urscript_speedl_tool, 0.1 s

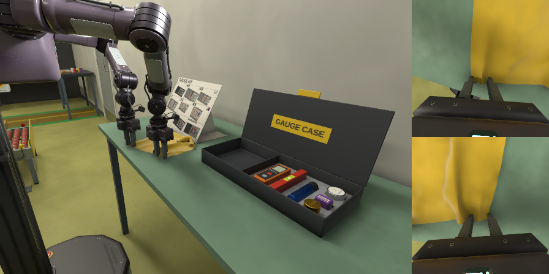R -181 396 830, 0 100 0, 80 0 -60, 31. L -343 396 949, 0 100 0, 80 0 -59, 31. Base. Camera 1229, 0 36 93, 100 -1 0

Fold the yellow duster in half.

speedl(in_tool([0.002, -0.003, 0.001, -0.01, 0.02, -0.01]), a=5) # right
rq_move(206) # right
speedl(in_tool([0.000, 0.000, 0.000, 0.01, 0.02, -0.02]), a=5) # left
rq_move(206) # left
set_base([0.000, 0.000, 0.00])
